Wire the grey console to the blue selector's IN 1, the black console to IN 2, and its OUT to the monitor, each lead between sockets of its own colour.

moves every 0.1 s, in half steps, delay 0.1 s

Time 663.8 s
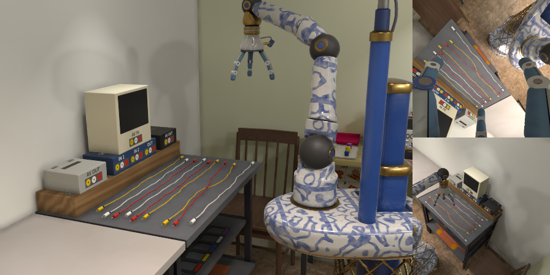C514 R543542657499600501499501400142t500418647i571541647m429541647e599517609

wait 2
Re503492497
R500502500e509484495
Re512478495
Re515472496
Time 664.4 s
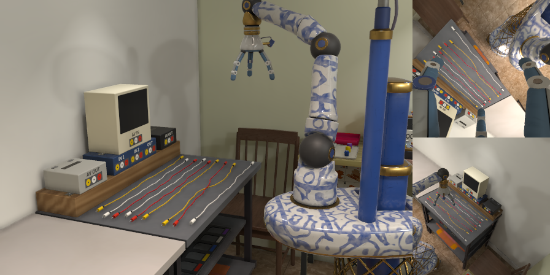C514 R543542657500600501499501400142t500418647i571541647m429541647e600514608

Re515468496
Re517466496
Re517464499
Re517462499
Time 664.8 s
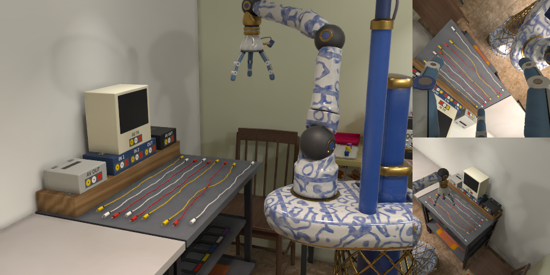C514 R543542657500600501499501400142t500418647i571541647m429541647e603506608

Re516464500
Re516466500
Re513468500
R502498499e511472501
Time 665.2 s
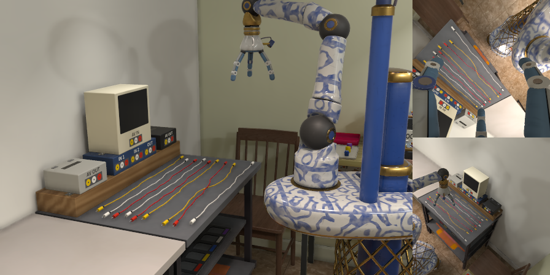C514 R543542657500600501499501400142t500418647i571541647m429541647e606498608

Re508476501
R500498500e506482500
Re504488502
hold
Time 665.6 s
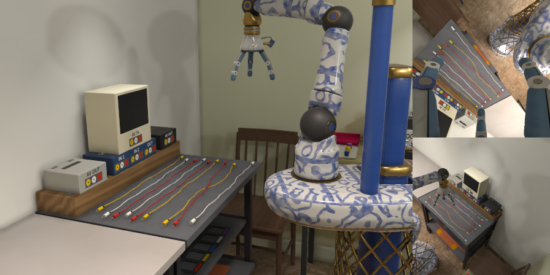C514 R544542657500600501499501400142t500418647i571541647m429541647e608494608

hold
hold
hold
B501499497
B503495486
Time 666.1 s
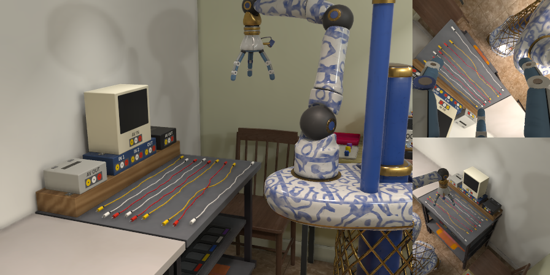C514 R544542657500600501499501400142t500418647i571541647m429541647e608494608

B505490470
B508484454
B510480443
B511478436
